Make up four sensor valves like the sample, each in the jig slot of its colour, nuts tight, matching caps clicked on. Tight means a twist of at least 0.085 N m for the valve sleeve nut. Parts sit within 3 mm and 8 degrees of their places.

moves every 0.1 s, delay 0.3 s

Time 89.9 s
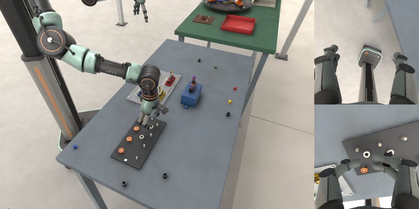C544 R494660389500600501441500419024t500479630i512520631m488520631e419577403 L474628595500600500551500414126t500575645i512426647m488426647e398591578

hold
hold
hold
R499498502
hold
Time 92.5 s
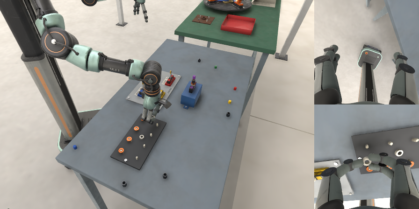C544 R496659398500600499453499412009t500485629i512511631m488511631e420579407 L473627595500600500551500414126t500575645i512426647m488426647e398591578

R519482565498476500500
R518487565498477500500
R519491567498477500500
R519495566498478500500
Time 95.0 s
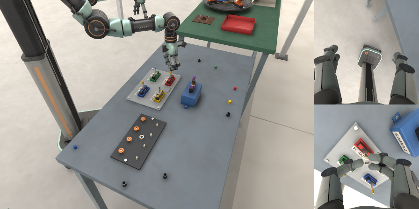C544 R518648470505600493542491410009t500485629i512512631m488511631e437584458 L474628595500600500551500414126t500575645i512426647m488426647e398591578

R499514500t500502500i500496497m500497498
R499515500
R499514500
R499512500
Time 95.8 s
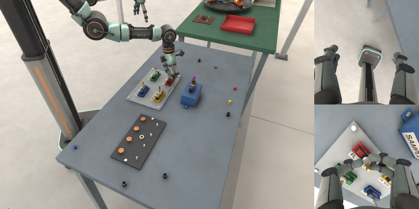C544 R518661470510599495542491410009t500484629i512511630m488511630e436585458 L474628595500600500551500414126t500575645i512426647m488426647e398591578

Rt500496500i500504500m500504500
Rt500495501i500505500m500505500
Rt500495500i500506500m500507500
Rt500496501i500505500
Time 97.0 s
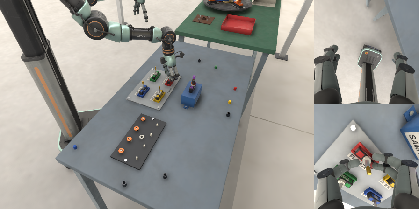C544 R518662470510599495542491410026t500477630i512520631m488520631e436585458 L474628595500600500551500414126t500575645i512426647m488426647e398591578

R499482499
R498471496500501500500
R495466491500502501500
R490474478500506501500
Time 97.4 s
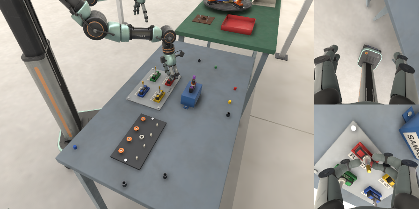C544 R518659470510599495542491410024t500479630i512520631m488520631e435585458 L474628595500600500551500414126t500575645i512426647m488426647e398591578

R486485462500510501500
R481495448501513502500
R478498441502514502500
R476499438502515502500
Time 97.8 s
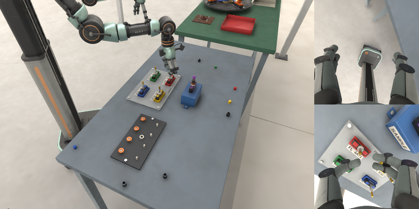C544 R516648463509599494536491407024t500479630i512520631m488520631e432587454 L473628595500600500551500414126t500575645i512426647m488426647e398591578

R477500438501515502500
R477504439501514502500
R477509439502514501500
R477511439502515501500
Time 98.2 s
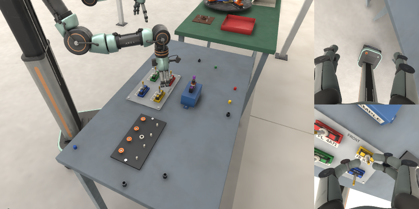C544 R506648437505600495515494401024t500479630i512520631m488520631e425589433 L473628595500600500551500414126t500575645i512426647m488426647e398591578

R477512440502515501500
R476512439502517501500
R477512440502518501500
R479510445502518501500
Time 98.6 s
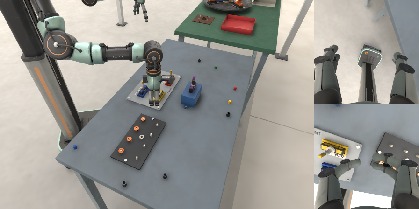C544 R496653407502600497490497400024t500479630i512520631m488520631e416581407 L474628595500600500551500414126t500575645i512426647m488426647e398591579

R481509451501517500500
R484507463500514500500
R490503478500509500500
R495500491
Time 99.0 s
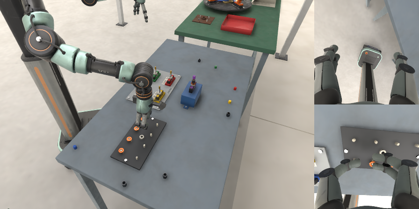C544 R488658385500600500467500406024t500479630i512520631m488520631e413575398 L473628595500600500551500414126t500575645i512426647m488426647e398591578

R498499498
hold
hold
hold
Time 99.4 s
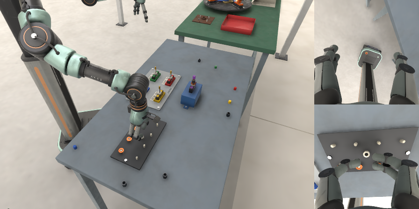C544 R484659376500600500456500410024t500479630i512520631m488520631e413571394 L474628595500600500551500414126t500575645i512426647m488426647e398591578

hold
hold
R499498502
hold
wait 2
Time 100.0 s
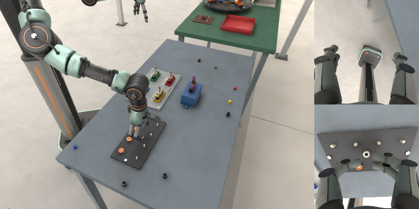C544 R485659376500600500456500410024t500479630i512520631m488520631e413571394 L474628595500600500551500414126t500575645i512426647m488426647e398591578

R499505501
R499512501
R499516501
R499518500t500504500i500495500m500496500
R499516500t500505500m500495500
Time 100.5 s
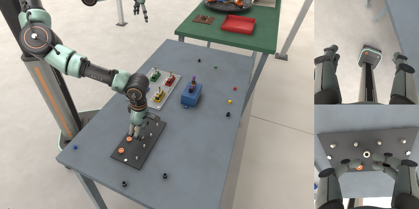C544 R484661376500600500457500410024t500479630i512520631m488520631e414573396 L473628595500600500551500414126t500575645i512426647m488426647e398591578

R498511501i500495500m500495500
R499504501t500503500i500495500m500495500
R499500501t500503500i500495500m500495500
Rt500503500i500495500m500495500
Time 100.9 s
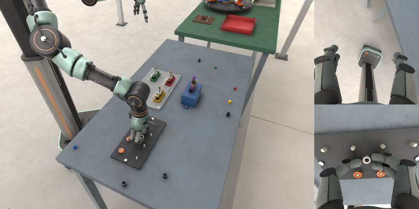C544 R485669376500600500457500410016t500483630i512516631m488516631e417576400 L474628595500600500551500414126t500575645i512426647m488426647e398591578

Rt500499500i500495500m500498500
R498499501t500500499i500499499m500499499
R499492503500499500500t500503498i500498498m500498498
R499484507500496500500
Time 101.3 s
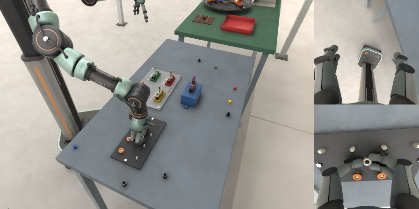C544 R485669376500600500457500410010t500485630i512512631m488512631e417576401 L473628595500600500551500414126t500575645i512426647m488426647e398591578

R498480521500488500500t500505498i500497499m500497499
R497480538499479500500
R497480553498472500500t500503499
R498481564498470501500m500496498
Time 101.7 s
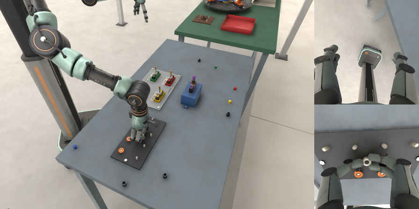C544 R485666378500600500461500408009t500485629i512511630m488512630e413575398 L474628595500600500551500414126t500575645i512426647m488426647e398591578

R498482567498472501500
R498483568498474500500
R498483567498478500500
R498482566498481500500
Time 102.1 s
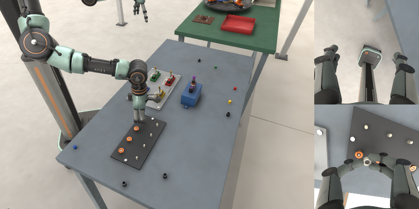C544 R484658402500600497501497400009t500485629i512511631m488512631e406580402 L473628595500600500551500414126t500575645i512426647m488426647e398591578

R498483563498485499500
R498485559498488499500
R498490544499492500500
R498495527499496500500
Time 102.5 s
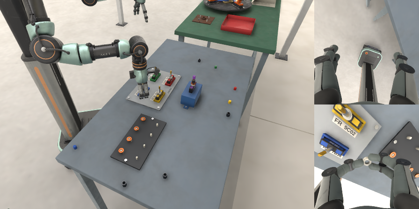C544 R483650431502600493533493406009t500485629i512511631m488512631e404591420 L474628595500600500551500414126t500575645i512426647m488426647e398591578

R499498511
hold
R499499499
hold
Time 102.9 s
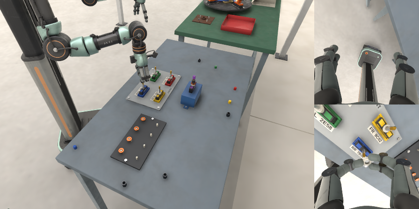C544 R483647447504600491542491410009t500485629i512511631m488512631e403596433 L474628595500600500551500414126t500575645i512426647m488426647e398591578

hold
hold
hold
hold
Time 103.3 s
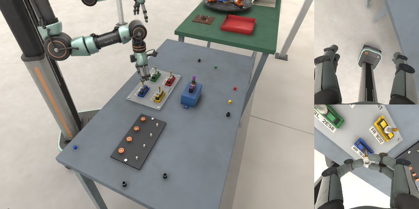C544 R483647448504600492542491410009t500485629i512511631m488512631e403596434 L474628595500600500551500414126t500575645i512426647m488426647e398591578

R499500499
hold
R499500499i500496497
hold
R499499500
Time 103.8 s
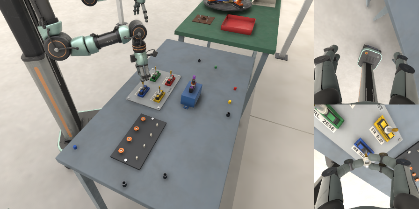C544 R483647448504600492542491410009t500485629i512511631m488512631e403596434 L474628595500600500551500414126t500575645i512426647m488426647e398591578

R499500500
R499504500502500497500
R499509501503500495500
R499511501502500496500
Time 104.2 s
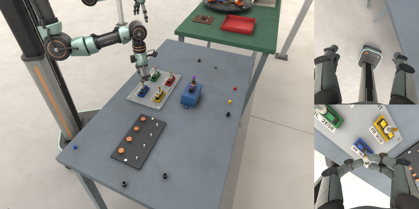C544 R483647447504600492542491410009t500485629i512511630m488511631e403596434 L474628595500600500551500414126t500575645i512426647m488426647e398591578

R499513500
R499514500
R499514500
R499514500
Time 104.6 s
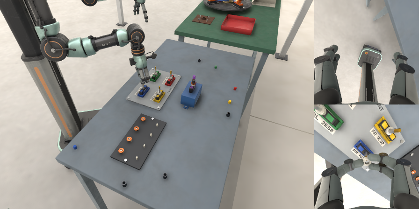C544 R483651448508599494541491409009t500485629i512511630m488511631e400596433 L473628595500600500551500414126t500575645i512426647m488426647e398591578

R499515500
R499513500
R499510500t500502500i500497499
R499505501t500501500i500499500m500499500
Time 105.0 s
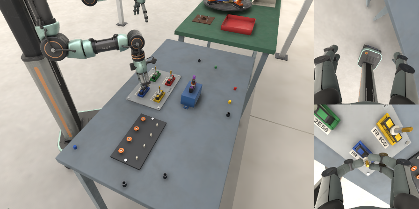C544 R483658448509599494541491409009t500485629i512511630m488511631e400596434 L474628595500600500551500414126t500575645i512426647m488426647e398591578

Rt500499500i500501500m500501500
Rt500498500i500502500m500502500
Rt500496499i500504499m500504499
R499499499t500495500i500505500m500505500
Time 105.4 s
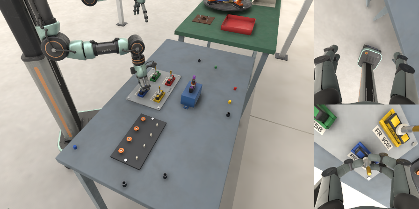C544 R483662448509599494541491409009t500485629i512511631m488512631e400596435 L474628595500600500551500414126t500575645i512426647m488426647e398591578

Rt500496500i500507500m500507500
Rm500505500
hold
hold
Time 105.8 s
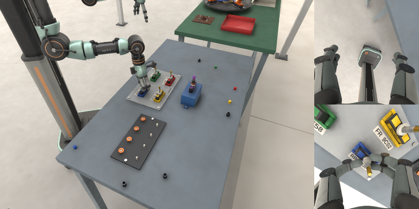C544 R483662448509599494541491409018t500480629i512516631m488516631e400596435 L473628595500600500551500414126t500575645i512426647m488426647e398591578

hold
hold
R499493500
R499486500
R499476500501500501500
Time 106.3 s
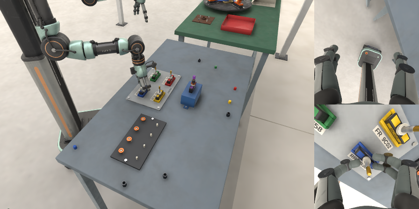C544 R483662448509599494541491409024t500479629i512520631m488520631e400596435 L474628595500600500551500414126t500575645i512426647m488426647e398591578

R500469500503501504500
R501473500504502506500
R501482499504502507500
R499491499
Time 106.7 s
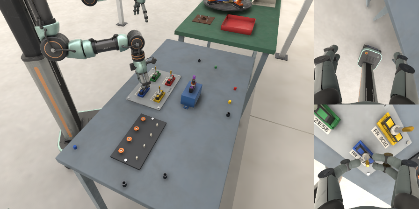C544 R483655448508600496541493409024t500479629i512520631m488520631e400596434 L473628595500600500551500414126t500575645i512426647m488426647e398591578

R499496500
hold
hold
hold
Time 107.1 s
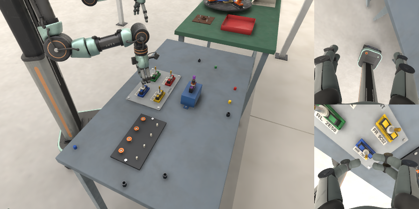C544 R483648448500600500540500408024t500479629i512520631m488520631e405594430 L474628595500600500551500414126t500575645i512426647m488426647e398591578

Rt500494507i500506506m500506506
Rt500479516i500523515m500523515
Rt500463517i500541516m500541516
Rt500458510i500545509m500545509
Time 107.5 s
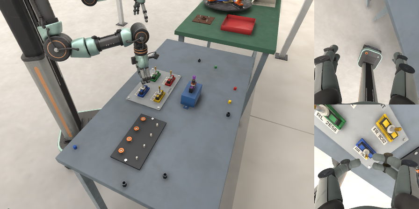C544 R483648448500600500540500408027t500477631i512521632m488521632e405594430 L473628595500600500551500414126t500575645i512426647m488426647e398591578

Rt500471502i500531501
Rt500482497i500515498m500515498
Rm500505499
hold
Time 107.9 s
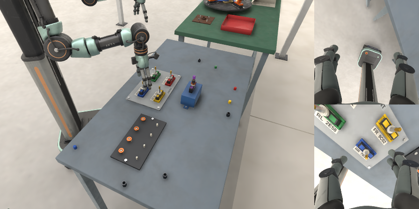C544 R483648448500600500540500408118t500433648i512569648m488569648e405594430 L474628595500600500551500414126t500575645i512426647m488426647e398591578

Rt500503500i500496500m500496500
R499498500t500514500i500488500m500488500
R499497499t500513500m500489500
R499494497500501500500t500509499i500490499m500490499
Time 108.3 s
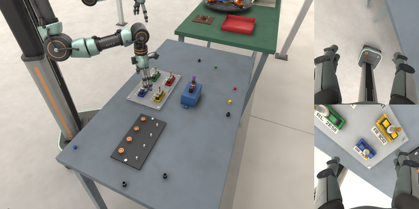C544 R483648448500600500540500408126t500427646i512572647m488573647e405594430 L474628595500600500551500414126t500575645i512426647m488426647e398591578

R499492496t500506499i500490499m500490499
R499491493500503500500t500505500i500489500m500489500
R499492491501504500500t500505500i500488500m500488500
R500493487500505500500t500506500i500487500m500488500
